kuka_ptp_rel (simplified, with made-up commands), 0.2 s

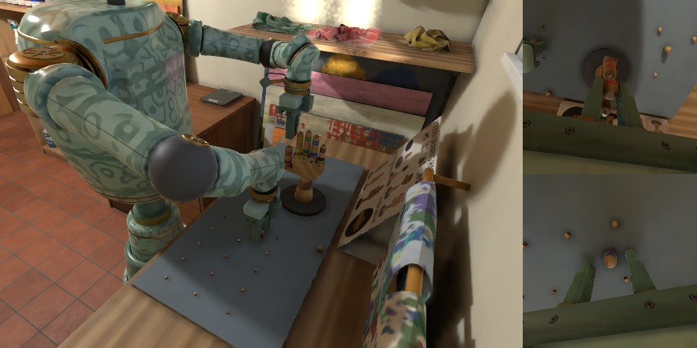R joints 85 27 -117 102 -125 73 -104, 395 -118 36, 0 0 -100, 29 96 0, 41. L joints 80 24 -73 100 129 -131 104, 436 81 234, -1 0 -100, 29 96 0, 19. Torso joints 461. Base. Camera 483 -671 617, -14 81 -58, 98 19 4

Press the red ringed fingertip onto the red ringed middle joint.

R: PTP_REL {A1 -0.86, A2 -0.34, A3 -0.20, A4 -0.71, A5 -0.50, A6 -0.59, A7 0.28}
L: PTP_REL {A1 -3.49, A2 -0.37, A3 1.61, A4 0.14, A5 -2.55, A6 -1.08, A7 0.04}
L: GRIP(0.8)
SET_torso({t1 -1.1})
